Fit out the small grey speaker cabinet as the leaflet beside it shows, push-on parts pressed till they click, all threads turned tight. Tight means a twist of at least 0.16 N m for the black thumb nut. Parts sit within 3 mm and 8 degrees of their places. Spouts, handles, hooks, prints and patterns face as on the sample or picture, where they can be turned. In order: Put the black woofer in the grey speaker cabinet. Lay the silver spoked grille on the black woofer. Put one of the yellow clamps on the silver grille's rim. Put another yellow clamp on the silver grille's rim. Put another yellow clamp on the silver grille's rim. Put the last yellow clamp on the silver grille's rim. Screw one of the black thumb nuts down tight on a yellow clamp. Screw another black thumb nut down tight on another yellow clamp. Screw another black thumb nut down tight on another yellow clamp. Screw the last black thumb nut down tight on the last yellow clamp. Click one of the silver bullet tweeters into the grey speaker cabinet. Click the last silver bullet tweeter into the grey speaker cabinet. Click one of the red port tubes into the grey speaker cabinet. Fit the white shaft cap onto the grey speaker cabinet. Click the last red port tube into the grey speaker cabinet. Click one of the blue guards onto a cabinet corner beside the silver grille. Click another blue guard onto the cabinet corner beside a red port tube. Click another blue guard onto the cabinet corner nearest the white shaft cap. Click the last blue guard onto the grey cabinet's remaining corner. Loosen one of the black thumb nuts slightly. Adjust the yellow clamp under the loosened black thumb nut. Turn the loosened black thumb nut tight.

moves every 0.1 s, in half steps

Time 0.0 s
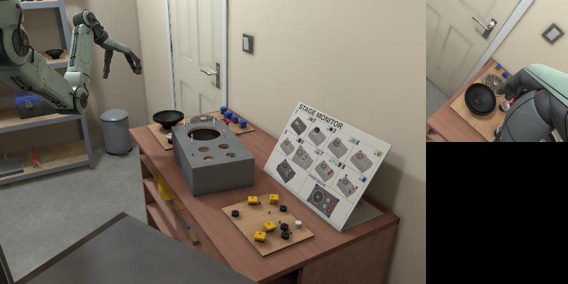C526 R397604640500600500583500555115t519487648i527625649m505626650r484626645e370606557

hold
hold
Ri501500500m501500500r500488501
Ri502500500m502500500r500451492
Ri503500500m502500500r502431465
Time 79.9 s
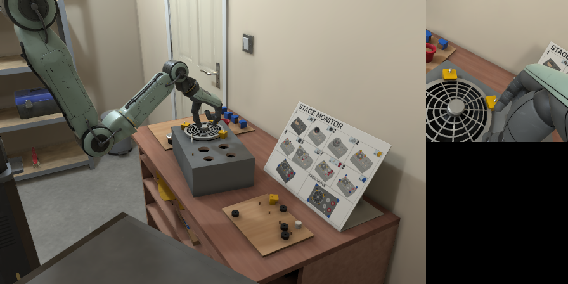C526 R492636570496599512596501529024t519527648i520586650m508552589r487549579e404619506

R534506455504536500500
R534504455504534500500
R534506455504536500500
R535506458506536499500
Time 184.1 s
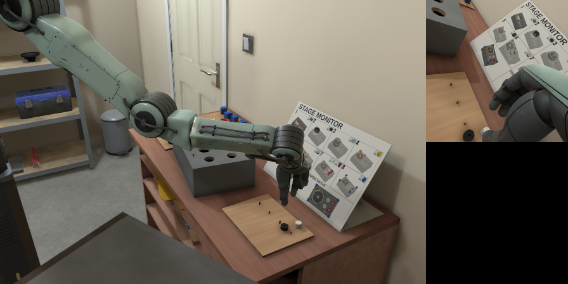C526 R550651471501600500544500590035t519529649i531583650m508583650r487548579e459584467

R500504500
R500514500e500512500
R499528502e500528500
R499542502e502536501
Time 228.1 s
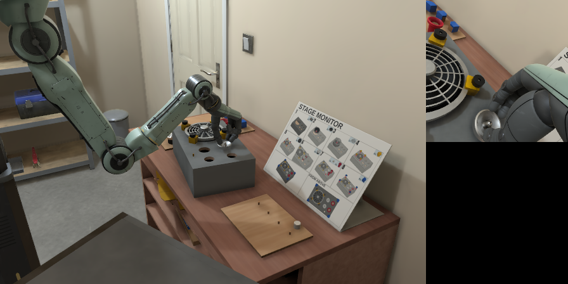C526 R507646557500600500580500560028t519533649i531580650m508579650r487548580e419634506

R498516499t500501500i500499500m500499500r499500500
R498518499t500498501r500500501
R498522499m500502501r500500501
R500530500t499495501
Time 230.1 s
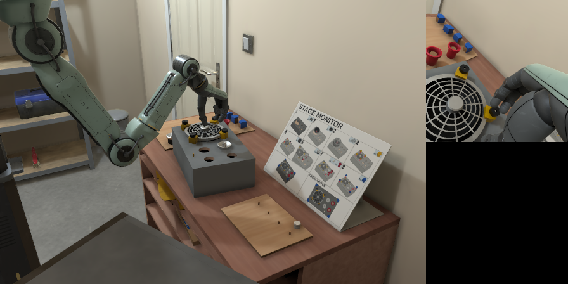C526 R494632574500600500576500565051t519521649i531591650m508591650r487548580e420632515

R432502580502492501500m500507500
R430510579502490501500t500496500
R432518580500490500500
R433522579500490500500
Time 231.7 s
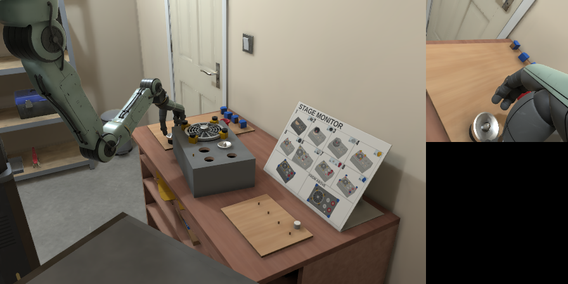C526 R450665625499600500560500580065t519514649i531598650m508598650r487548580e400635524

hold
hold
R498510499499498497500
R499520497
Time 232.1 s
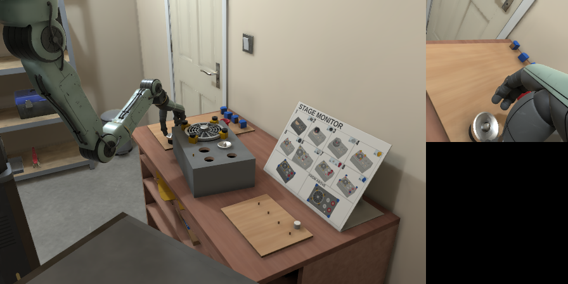C526 R450666624500600500559500580065t519514649i531598650m508598650r487548580e400635524

R501526498
R500526500t500503500i500498500m500498500
R500524500i500499500m500499500
R500516500t501509500i500496500m500496500r500500498
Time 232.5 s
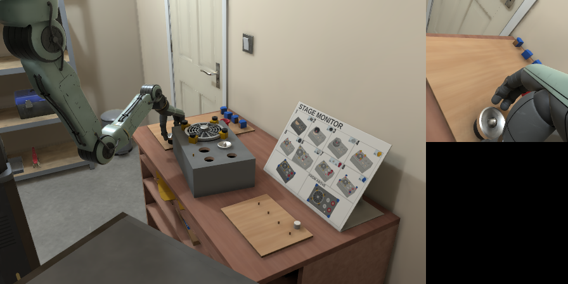C526 R450671624501600500559500581062t519516649i531597650m508597650r487548580e399636522

R501510498t500502500i500498500m500498500r500500499
Rt500506500i500496500m500496500
R500500500t500497500i500500499m500499500r500500501
Rt499500500i500499500m500499500
Rt500499500i500496500m500496500
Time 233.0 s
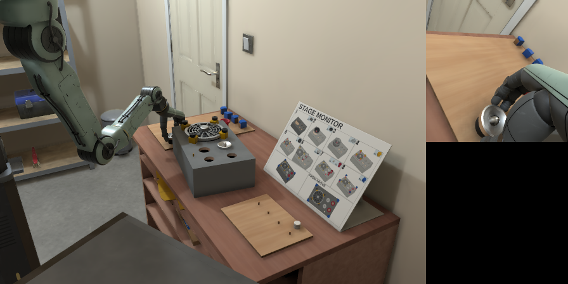C526 R450673624501600500559500581056t519519649i531594650m508593650r487548579e399636522

Rm500495500
Ri500495500m500495500
Ri500495500m500495500
Rt500501500i500501500m500499500
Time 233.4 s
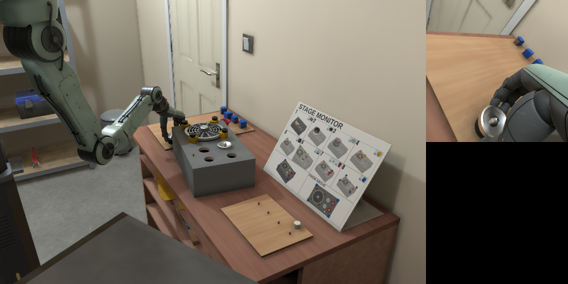C526 R450673624501600500559500581050t519519649i531588650m508587650r487548580e399636522

Rt500507499i500499499m500498499r500500499
Rt501514498i499495499m500496498r500500497
Rt501520497i499491499m500492498r500500496
Rm500492498r500500496
Rt501519497i499490499m500490498r500500497
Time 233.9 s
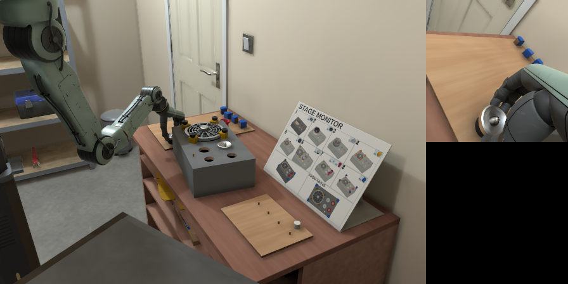C526 R450673624501600500559500581047t519522648i531588650m508587650r487548575e399636522

Ri499490498r500500497
Rr500501497
Rr500501497
Rt502520496r500501497
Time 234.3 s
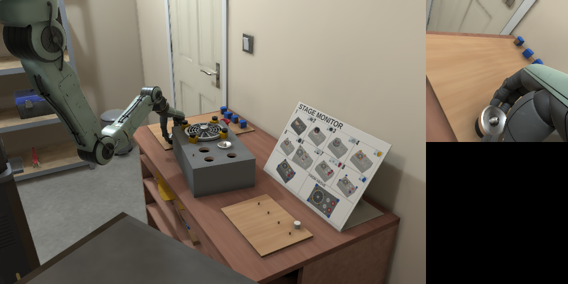C526 R450673624501600500559500581046t519522649i531587650m508587650r486549571e399636522

R500496500
R500484500r500501497
R500464500
R501438498
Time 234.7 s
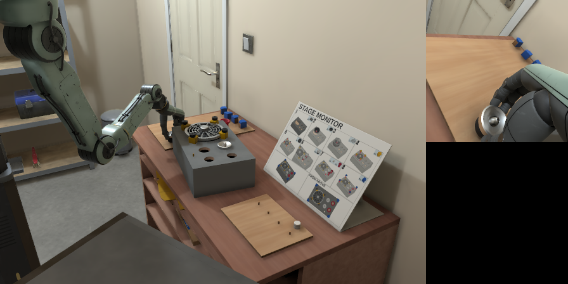C526 R450669624501600500559500581046t519522649i531587650m508587650r486550568e399636523

R500416496
R506404487500498500500r500501500
R513400480
R519404465
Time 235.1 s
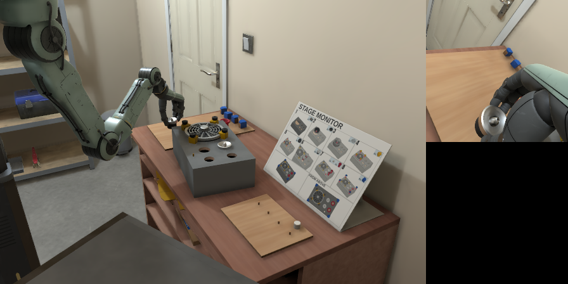C526 R451650621501600501558499581046t519522649i531587650m508587650r486551568e402634527

R527410453499498502500
R533422438
R538432430
R542448420
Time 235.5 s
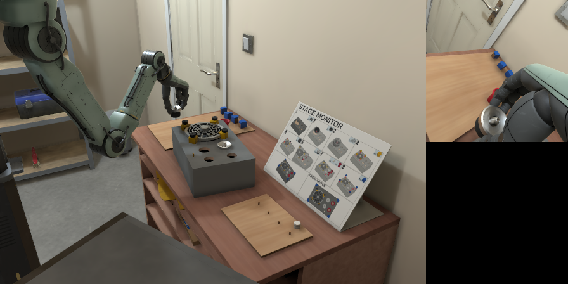C526 R458633609500600501558499582046t519522649i531587650m508587650r486551568e408632527

R545458415498498499500
R547470412
R549480408499498502500
R549490408
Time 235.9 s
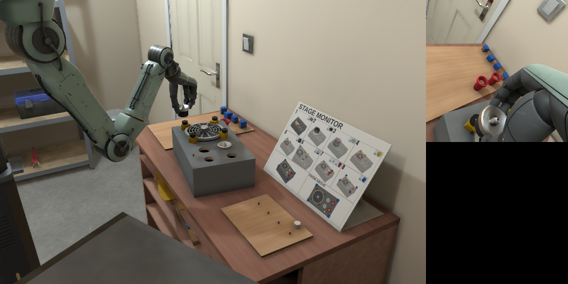C526 R468626590501600501556499583046t519522649i531587650m508587650r486551568e414633521

R551498409497498501500
R549506408
R548514410
R547524412500498500500t503519497m499490497
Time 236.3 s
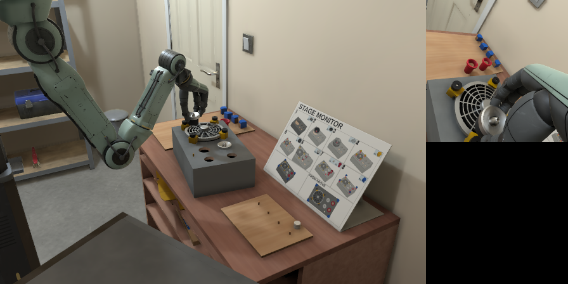C526 R479628570500600500556500583046t519522649i531587650m508587650r486551568e417634512

R545532415
R539544425
R531552442
R518548467498500499500
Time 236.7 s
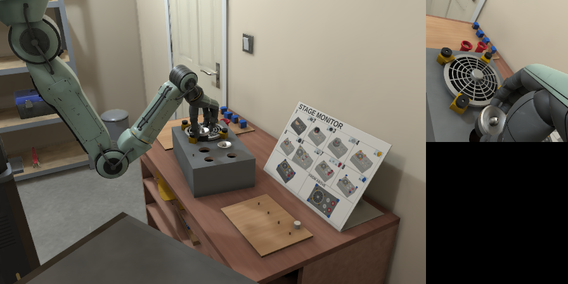C526 R488637554500600501555499584046t520522649i531587650m507586650r486551568e414636502

R507536488
R501520498
hold
hold
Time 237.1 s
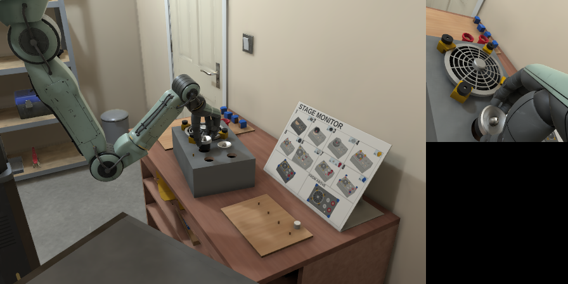C526 R489643552500600500555500584046t520522649i531587650m507586650r486551568e412637501

Rt500520496m500491497
R498498499
R498502499
R499506497
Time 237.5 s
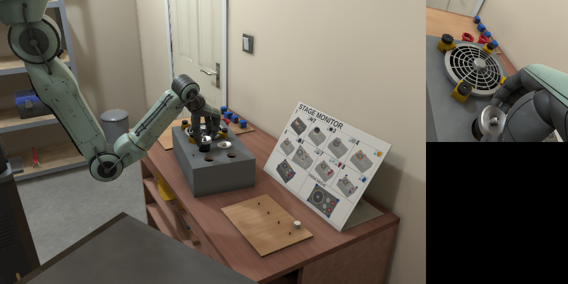C526 R489643552501600500555499584046t519522649i531587650m508586650r486551568e411638501

R499510497
R498510499498498499500
R498510499
R500508500
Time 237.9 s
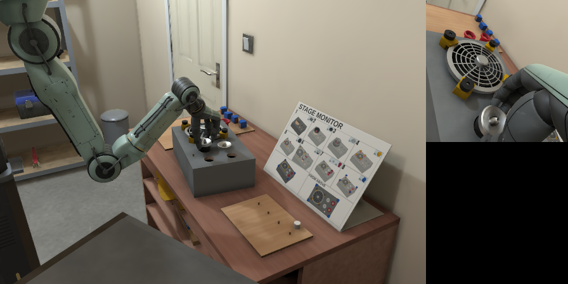C526 R488645552501600499554500584046t519522649i531587650m508586650r486551568e410638500

R500510500
R500512500
R501510498
R501508498
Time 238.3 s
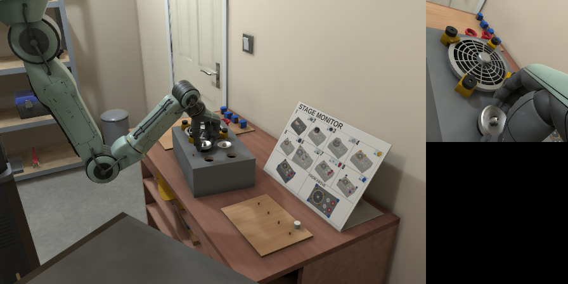C526 R489648552501600499554500584046t520522649i531587650m508586650r486551568e409638500

R500508500
R500508500
R500506500
hold
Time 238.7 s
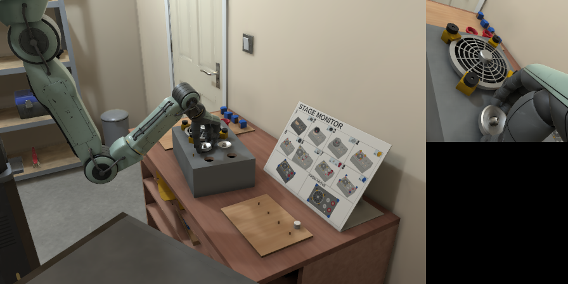C526 R488650552501600499554500584046t520522649i531587650m508586650r486551568e408639499

hold
hold
Rt500510499i500495499m500495499
Rt501500500i500499500m500499500
Rt500499500i500501500m500501500
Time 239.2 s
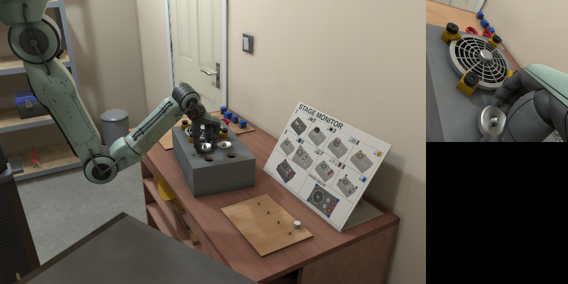C526 R489650552501600499554500584049t520520649i531588650m508587650r486551568e408639499

hold
Rt499500500i500501500m500501500
R500496500t500499500i500501500m500501500
R500494500t500496500i500505500m500505500r500500501
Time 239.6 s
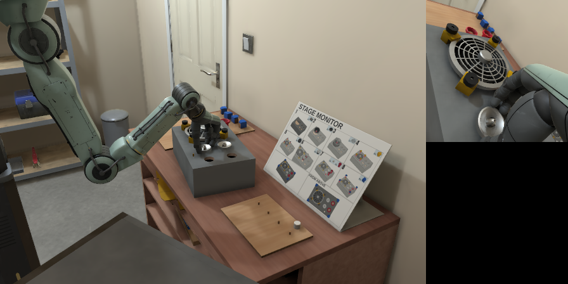C526 R489649552501600499554500584051t519519649i531590650m508589650r486551568e408639500

R500490500i500506500m500507500r500498505
R498482499t500498500i500504500r500499506
R498478499501500503500t500504500i500497500m500497500r500498510
R498484499t500508500i500493500m500491500
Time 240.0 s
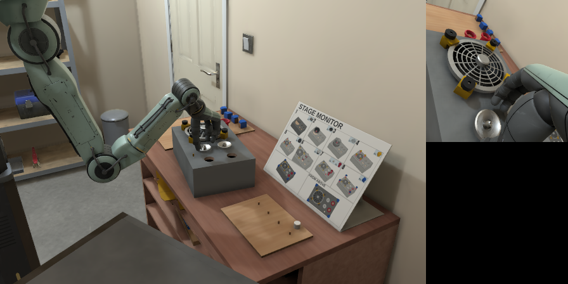C526 R488646552500600500554500584055t520518649i531592650m508592650r487549577e410638500

R500494500t500511500i500490500m500488500
Rt500511500i500489500m500489500
Rt500510500i500495500m500495500
R500502500t500503500i500495500m500497500
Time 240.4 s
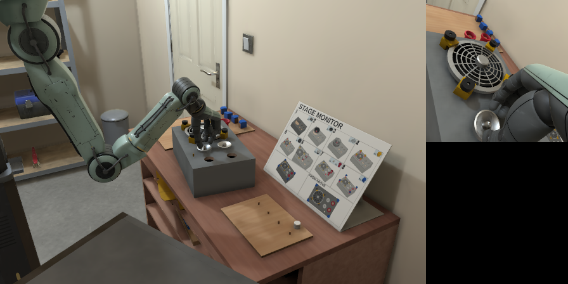C526 R488645552500600500554500584031t520531649i531582650m508580650r487549579e410638500

Ri500499500
R500502500t500504499i499496500m500496499
R500504500t500502500i500499500m500499500
R498510499t500503499i500498499m500498499
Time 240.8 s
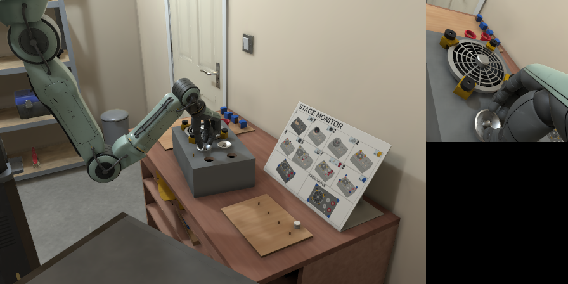C526 R488646552500600500554500584026t520533649i531579650m508578650r487549579e410638500

R498516499t499500500i501500500m501501500
R500518500i500501500
R500522500t500500501i500501501
R500530500
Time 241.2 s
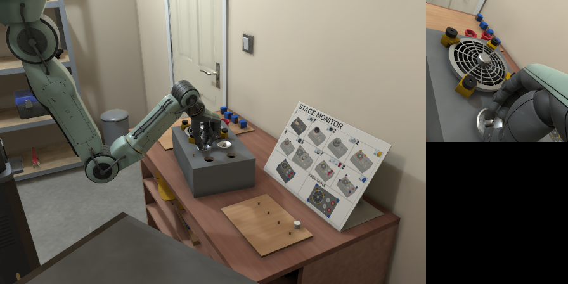C526 R488647551500600500554500584025t520534648i531578650m509578650r487549579e409638500

R502536501t500499501
R502538501
Ri500502500
Rt500498501
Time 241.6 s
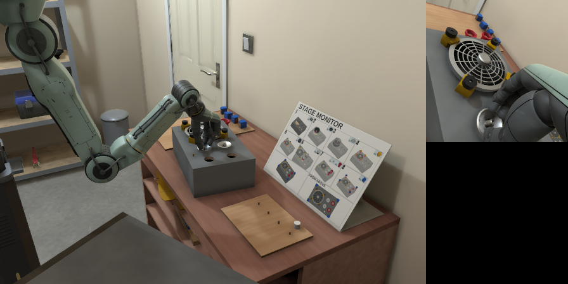C526 R488647551500600500554500584025t520534648i531578650m509579650r487549579e409638500

Ri500502501
R502536501t500496501i500504501m499503500
R502526501t500494501i500506501m499505500
R501512498t500493501i500507501
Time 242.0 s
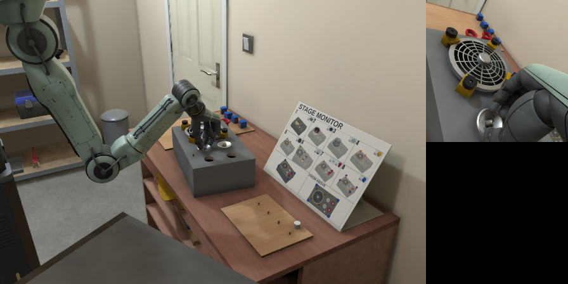C526 R488647552500600499554501584027t519534648i530578649m508582649r487549579e410638500

R502494501t500492501i500508501
R501474506i500508502
R500454531t500500499i500503501
R501446559t500501499i500499499m501501500
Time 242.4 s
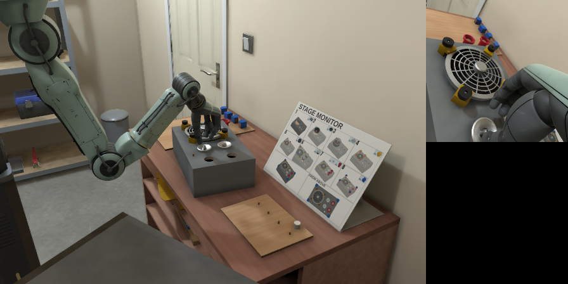C526 R488641556500600500554500584038t519528649i530586651m508583650r487549579e413637502

R502456585500498500500t500498500i500502499m501504501
R503472598500496500500t500493500i500506499m500508500
R503482603500496500500t500490500i500509500m500510500
R503488603501496498500t500491500i500509500m500509500
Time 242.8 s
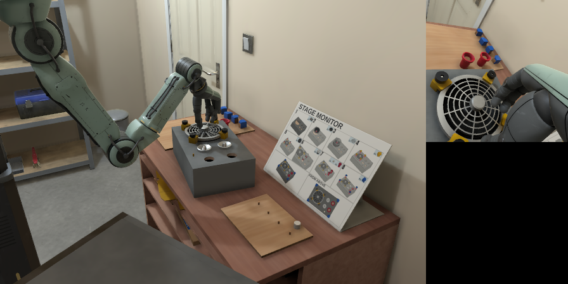C526 R489635577500600499552501585054t519520649i530592650m508593650r487549579e421632513

R501494602501496498500t500494500
R500500603503496499500
R502506604503496499500
R504510604
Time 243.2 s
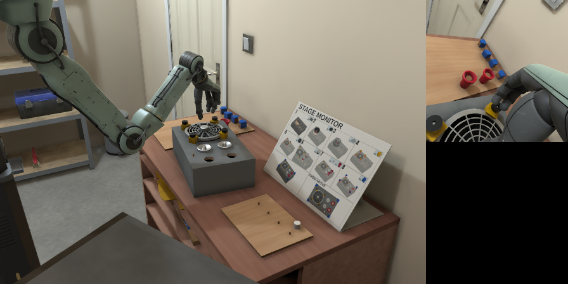C526 R489635600499600499549501587062t519516649i530597650m508596650r487549579e425627525

R503514603501496498500
R501520602
R502526600503496499500
R503532598503496499500
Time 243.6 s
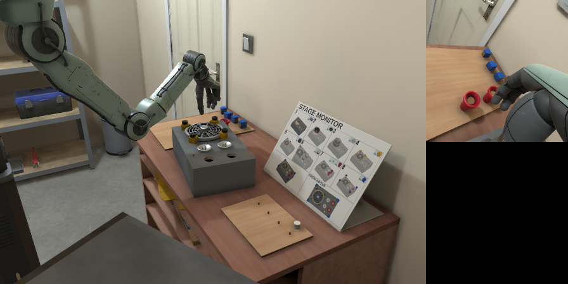C526 R490640622499600498547502588062t519516649i530597650m508596650r487549579e427620536

R503542594503496499500
R503552586
R502566569504498498500
R502572550
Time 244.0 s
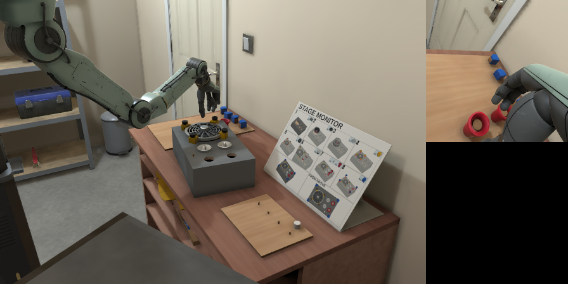C526 R490652640499600499545502589062t519516649i530597650m508596650r487549579e428614546

R503562523502498497500
R501544506
R501524498503500499500
R501508498
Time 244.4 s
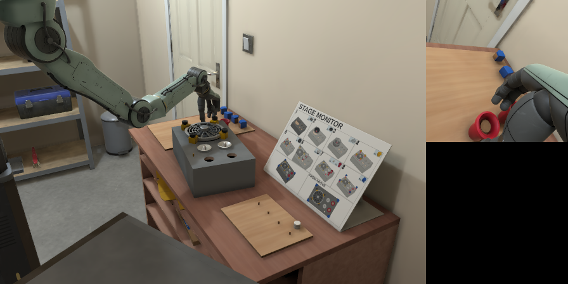C526 R490660642500600500544500590062t519516649i530597650m508596650r487549579e428613546

hold
hold
R503510499
R503520499
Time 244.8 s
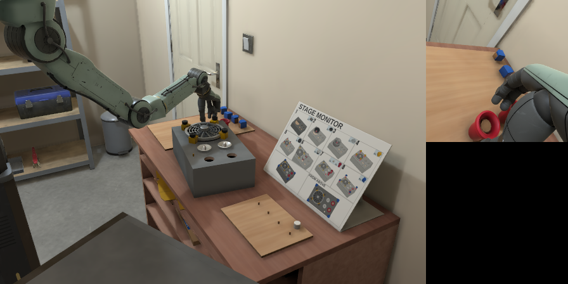C526 R490662642500600500544500590062t519516649i530597650m508596650r487549579e428614546

R503524499
R503526499t500503500i500498500m500498500
R500522500i500499500m500499500
R500516500t501508500i500497500m500497500r500500499
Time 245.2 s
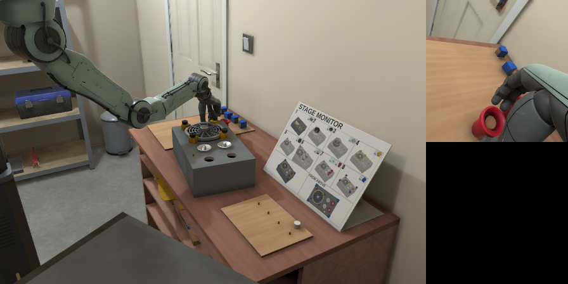C526 R491667642500600500544500590058t519519649i530596650m508595650r487549579e428614546

R500508500t500501500i500499500m500498500r500500501
Rt500502500i500498500r500499500
Rt500498500r500500501
Rt500503500i500497500m500496500
Rt500504500i500495500m500495500
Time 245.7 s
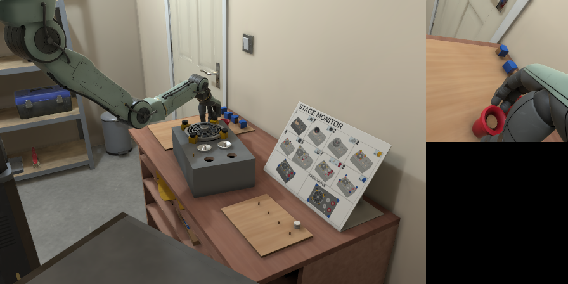C526 R491667642500600500544500590051t520522649i530592650m508591650r487549580e428614546

Ri500495500m500495500
Rt500504500i500495500m500495500
Rt500504500i500495500m500495500
Rt500499500i501500500m500498500
Rt500507499i500497500m500497499r500500499
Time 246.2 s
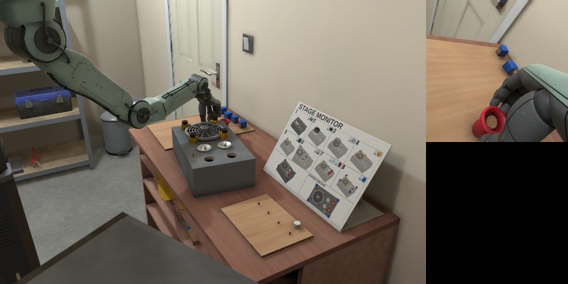C526 R491667642500600500544500590045t520523649i531588650m508586650r487549580e428614546

Rt501515497i499494499m500494498r500500496
Rt501521496i499491498m500492497
Rt501519496r500500496
Rt502520496i499489498m499490497r500500497
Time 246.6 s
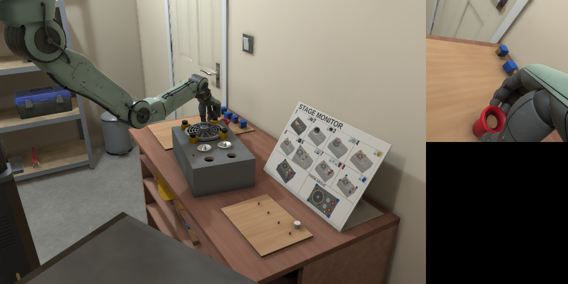C526 R491667642500600500544500590041t519526649i531587650m508586650r487549575e428614546

Rr500500497
Rr500500497
Rr500501497
hold
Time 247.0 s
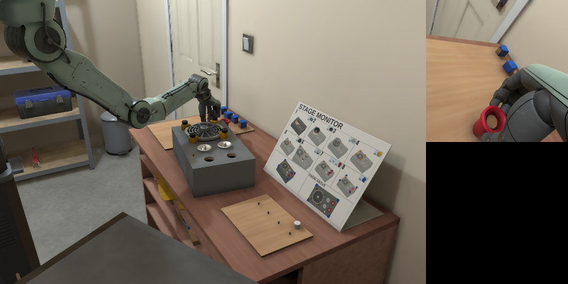C526 R491667642500600500544500590041t520526649i531587650m508585650r487549571e428614546

R500492500r500501497
R500476500
R500452500500502500500r500501497
R500430500
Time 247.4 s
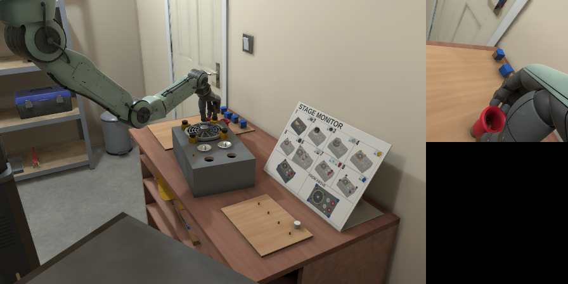C526 R491660642500600500545500589041t520526649i531586650m508585650r486551568e428614546

R499412494500504500500
R499402486500504500500
R500406469500506500500
R502414447499506502500
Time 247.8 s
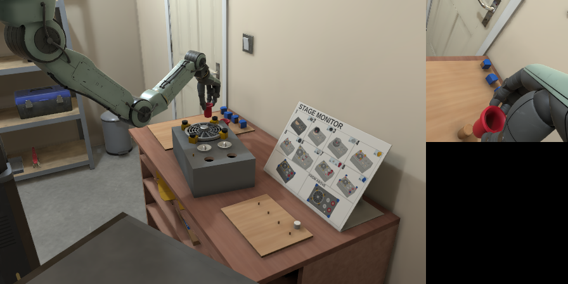C526 R491639637501600501548499588041t520526649i531586650m508585650r486551568e429613546

R502428428497506501500
R503442415497506501500
R504456406499506502500
R504464402499508502500
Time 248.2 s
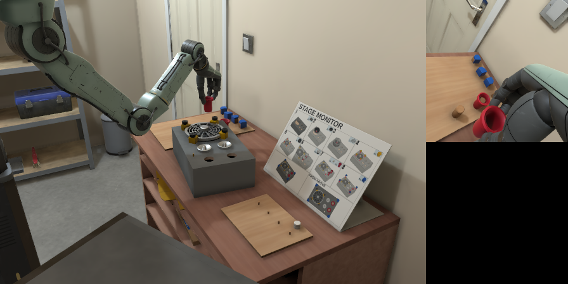C526 R491627618501600501553499585041t520526649i531586650m508585650r486551568e429617539

R503472399498508503500
R502480398496506502500
R503486396497506501500
R504490394499508502500
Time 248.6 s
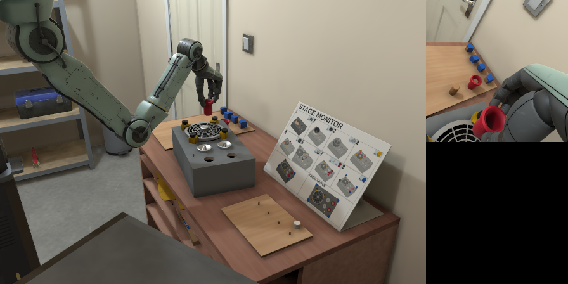C526 R492623596501600501557499582041t520526649i531586650m508585650r486551568e429623529

R504494394499508502500
R504498394497506501500
R503502396497506501500
R503506396498508503500
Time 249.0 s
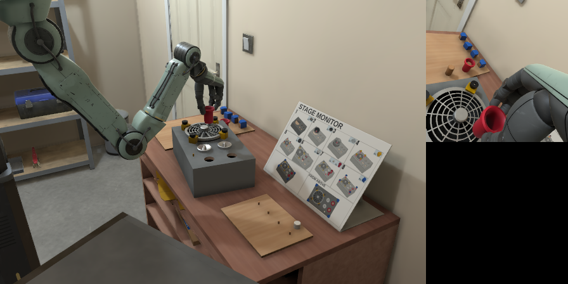C526 R492622573501600501561499579041t520526649i531586650m508585650r486551568e427628518

R502510393498508503500
R502514393497506501500
R503518396497506501500
R503524399499506502500
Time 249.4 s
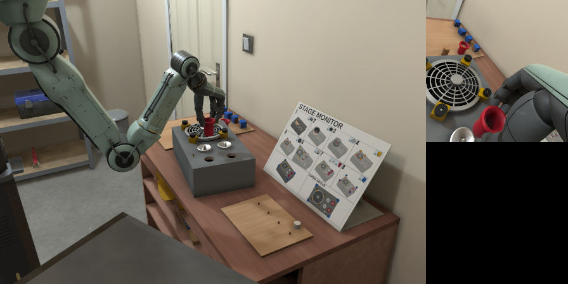C526 R493625550500600501565499576041t520526649i531586650m508585650r486551568e424632506

R503534403499506502500
R501544414497506501500
R501546437
R502542471498502499500
